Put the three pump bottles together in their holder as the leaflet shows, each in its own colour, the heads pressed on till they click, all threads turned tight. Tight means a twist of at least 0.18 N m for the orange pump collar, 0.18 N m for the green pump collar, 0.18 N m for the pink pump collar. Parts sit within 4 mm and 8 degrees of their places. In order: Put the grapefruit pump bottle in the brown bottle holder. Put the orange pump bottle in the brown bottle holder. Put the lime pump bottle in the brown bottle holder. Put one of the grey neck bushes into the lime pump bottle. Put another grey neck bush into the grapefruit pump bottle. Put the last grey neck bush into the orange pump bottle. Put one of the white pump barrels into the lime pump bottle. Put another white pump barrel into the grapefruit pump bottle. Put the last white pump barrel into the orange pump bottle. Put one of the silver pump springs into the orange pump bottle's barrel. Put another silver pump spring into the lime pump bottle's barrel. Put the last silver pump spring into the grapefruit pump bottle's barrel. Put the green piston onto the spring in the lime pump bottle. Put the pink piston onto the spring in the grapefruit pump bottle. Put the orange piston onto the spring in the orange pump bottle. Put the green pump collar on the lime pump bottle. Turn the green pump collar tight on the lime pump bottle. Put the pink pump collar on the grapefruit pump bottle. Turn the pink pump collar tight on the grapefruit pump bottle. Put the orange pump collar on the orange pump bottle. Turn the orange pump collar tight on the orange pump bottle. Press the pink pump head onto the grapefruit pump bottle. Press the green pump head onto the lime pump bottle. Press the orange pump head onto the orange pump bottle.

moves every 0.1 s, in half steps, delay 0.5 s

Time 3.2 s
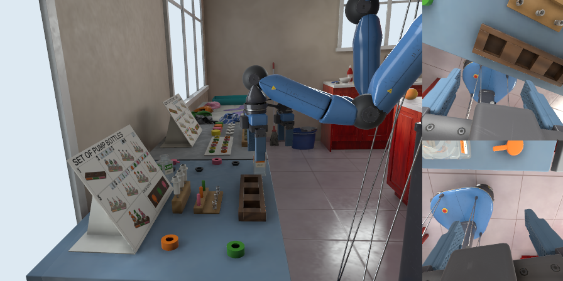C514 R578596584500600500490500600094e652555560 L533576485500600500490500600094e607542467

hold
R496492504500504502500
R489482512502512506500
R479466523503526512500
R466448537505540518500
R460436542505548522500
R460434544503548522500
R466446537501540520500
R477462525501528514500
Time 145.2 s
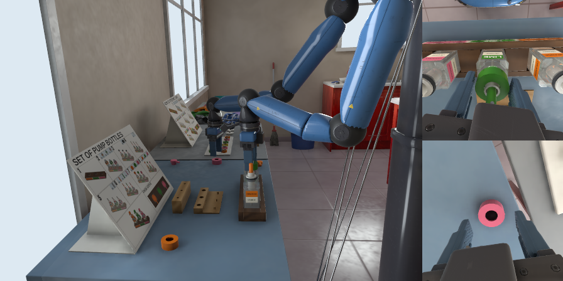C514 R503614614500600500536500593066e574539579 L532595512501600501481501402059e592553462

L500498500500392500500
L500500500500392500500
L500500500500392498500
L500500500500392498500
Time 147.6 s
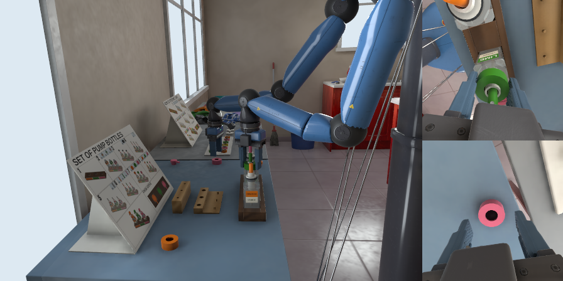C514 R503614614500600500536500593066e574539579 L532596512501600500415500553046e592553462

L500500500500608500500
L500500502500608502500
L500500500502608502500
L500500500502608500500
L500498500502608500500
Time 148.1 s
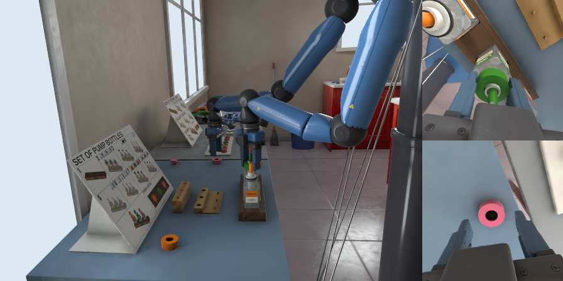C514 R503614614500600500536500593066e574539579 L532596512501600501456500590046e592553462

L500500502502608502500
L500500502502608502500
L500500500500608502500
L500500500502610502500
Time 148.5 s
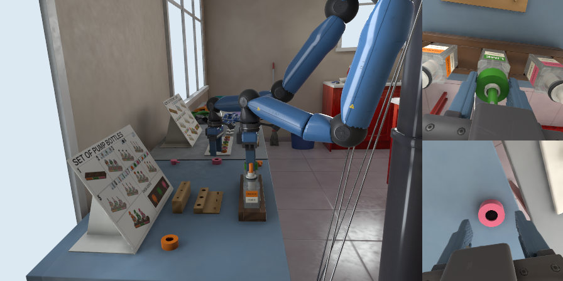C514 R503614614500600500536500593066e574539579 L532596512501600501537499593046e592553462

L500500500502608502500
L500500500502608502500
L498500502502608502500
L498500502502608502500
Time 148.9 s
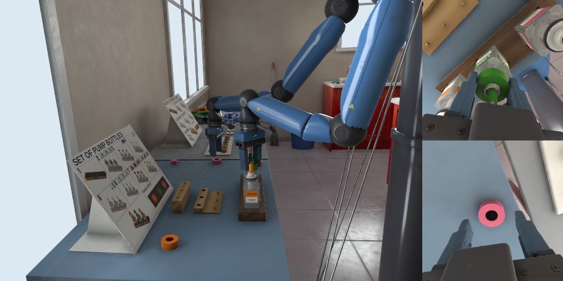C514 R503614614500600500536500593066e574539579 L532596512501600500594499535046e592553462

L500500502502608502500
L500500500502608502500
L500500500502608502500
L500500500502608500513
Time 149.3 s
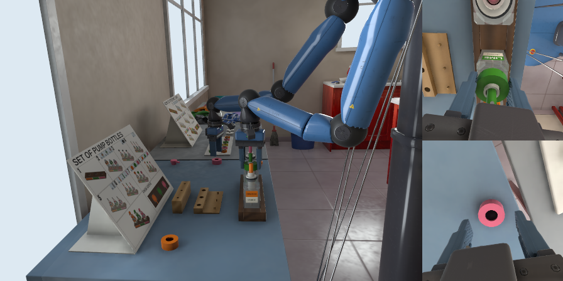C514 R503614614500600500536500593066e574539579 L532596511501600501593499463046e592553462

L500500502502608500500
L500500502502594502500
L500500502502516502500
L502500500500434500500
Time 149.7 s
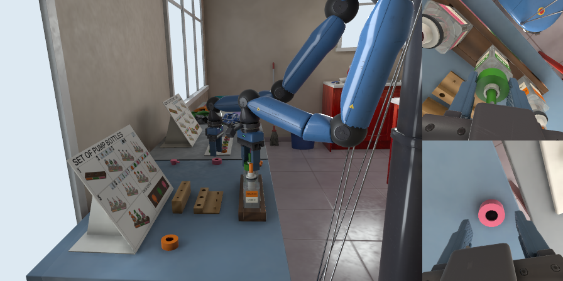C514 R503614614500600500536500593066e574539579 L532596512501600500525500403046e592553462

L502500500500398498500
L500500500500392498500
L500498498500392500500
L500498498500390500500
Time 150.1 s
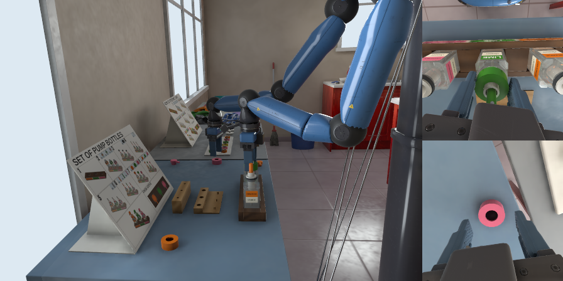C514 R503614614500600500536500593066e574539579 L532596512500600500468501405057e592553462

L500500500500392498500
L500500500498392498500
L500500500498392498500
L500500502500392500500
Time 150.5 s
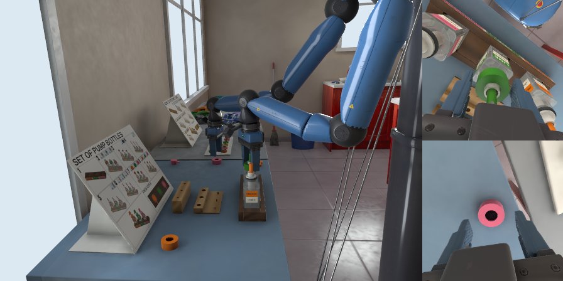C514 R503614614500600500536500593066e574539579 L532596512501600501551500414059e592553462

L500500500500392500500
L502498498500392498500
L502498500500392498500
L500500500498392498500
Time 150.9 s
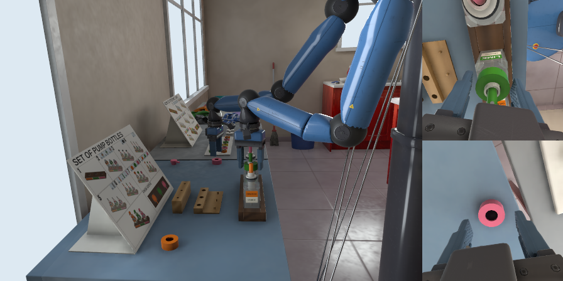C514 R503614614500600500536500593066e574539579 L532596512501600501598499480059e592553462

L500500500498392498500
L500500500500392500500
L500500500500392500500
L500500500500392498500
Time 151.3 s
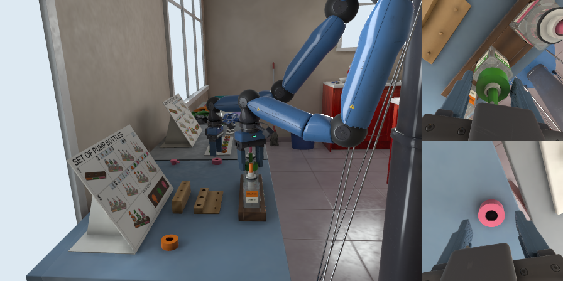C514 R503614614500600500536500593066e574539579 L532596512501600501581499559059e592553462

L500498500500392498500
L502498500498392500500
L502500500498392500500
L500500500500392498473
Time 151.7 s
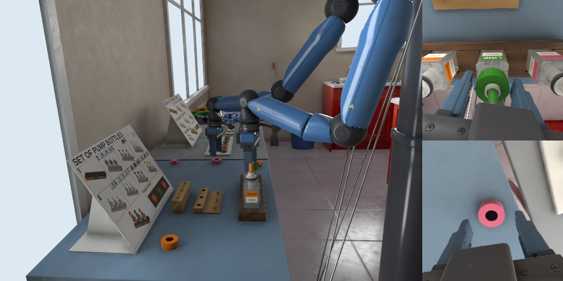C514 R503614614500600500536500593066e574539579 L532596512501600501521499598059e592553462

L500500500500392498500
L500500500500400500500
L500500500500438500500
hold
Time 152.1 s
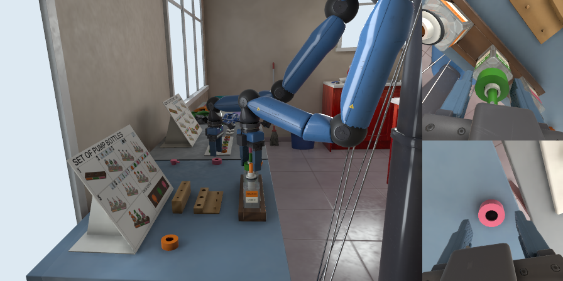C514 R503614614500600500536500593066e574539579 L532596512501600500433500574059e592553462

hold
L500498500500500500500
hold
hold
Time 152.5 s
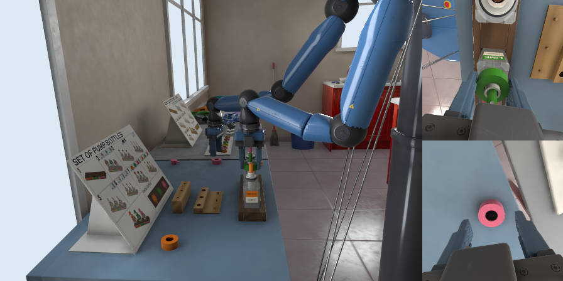C514 R503614614500600500536500593066e574539579 L532596512501600501402501519046e592553462

hold
L502500500500546502500
L502500500500592502500
L500500500500606502500
L498500500500606500500
L498500500502608500500
L500500500502608502500
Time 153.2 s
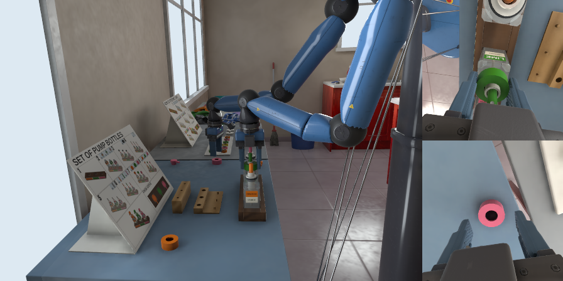C514 R503614614500600500536500593066e574539579 L532596512501600501402501519045e592553462

L500500500502606502500
L500500500502606502500
L500500500502608502500
L500500502502608502500
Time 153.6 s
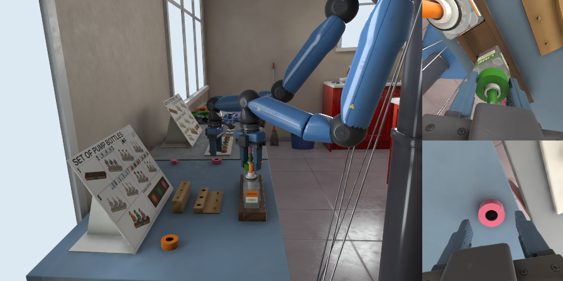C514 R503614614500600500536500593066e574539579 L532596512501600500438500579045e592553462

L500500502502608502500
L500500502502608500500
L500500502502608500500
L500500502502608500500
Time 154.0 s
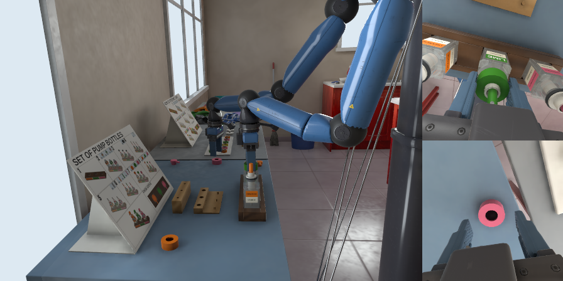C514 R503614614500600500536500593066e574539579 L532596511501600501516499599045e592553462

L502500500502606502500
L502500500502606502500
L500500500502608500500
L500500500502602500500
